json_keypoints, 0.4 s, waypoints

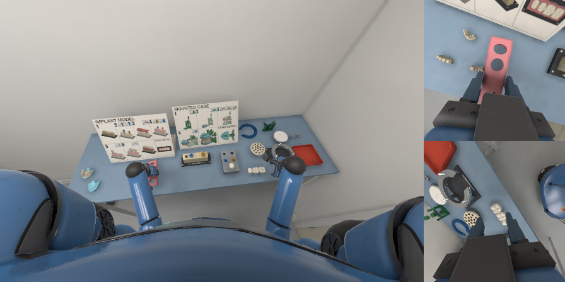R 417 -311 1014, 33 -10 -94, -90 26 -34, 50. L 382 373 924, 29 10 -95, 32 -95 0, 51. Base. Camera 102 5 1717, 56 4 -83, 6 -100 0
{"right": {"points": [377.6, -299.6, 1127.1, 448.3, -320.2, 1026.2, 385.4, -302.2, 1002.5]}, "left": {"points": [347.8, 361.2, 1038.1, 393.6, 339.7, 923.7, 371.1, 406.6, 923.9]}, "base": [0.0, 0.0, 0.000]}

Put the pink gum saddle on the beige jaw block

{"right": {"points": [377.0, -300.4, 1127.1, 447.7, -320.6, 1026.1, 384.8, -302.7, 1002.4]}, "left": {"points": [398.9, 272.2, 1064.6, 446.0, 275.0, 950.1, 404.2, 319.4, 950.3]}, "base": [-0.1, -0.2, -0.001]}
